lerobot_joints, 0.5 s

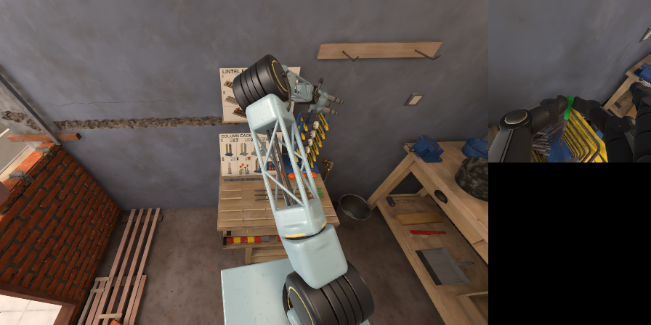R joints -14 53 -50 89 25 1 106, 923 -398 499, 56 -64 -52, -73 -68 6, 3, tips 0 -14 174, 30 99 175, 0 12 177, -30 99 175. Torso joints 728. Base. Camera 19 190 1078, 67 -11 -74, -16 -99 0
{"j1.pos": -14.3, "j2.pos": 52.9, "j3.pos": -50.4, "j4.pos": 89.2, "j5.pos": 25.1, "j6.pos": 1.4, "j7.pos": 106.1, "grip.pos": 2, "thumb_x.pos": 0.0, "thumb_y.pos": -14.1, "thumb_z.pos": 174.2, "index_x.pos": 30.3, "index_y.pos": 99.5, "index_z.pos": 174.7, "middle_x.pos": 0.0, "middle_y.pos": 11.7, "middle_z.pos": 176.9, "ring_x.pos": -30.3, "ring_y.pos": 99.5, "ring_z.pos": 174.7, "t1.pos": 727.6, "forward.pos": 0.0, "left.pos": 0.0, "turn_left.pos": 0.0}

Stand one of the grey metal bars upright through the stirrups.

{"j1.pos": -13.9, "j2.pos": 55.2, "j3.pos": -50.9, "j4.pos": 88.0, "j5.pos": 25.9, "j6.pos": -0.9, "j7.pos": 106.7, "grip.pos": 0, "thumb_x.pos": 0.0, "thumb_y.pos": 14.1, "thumb_z.pos": 157.7, "index_x.pos": 30.3, "index_y.pos": 99.1, "index_z.pos": 174.9, "middle_x.pos": 0.0, "middle_y.pos": -32.4, "middle_z.pos": 147.0, "ring_x.pos": -30.3, "ring_y.pos": 99.1, "ring_z.pos": 174.9, "t1.pos": 727.6, "forward.pos": 0.0, "left.pos": 0.0, "turn_left.pos": 0.0}
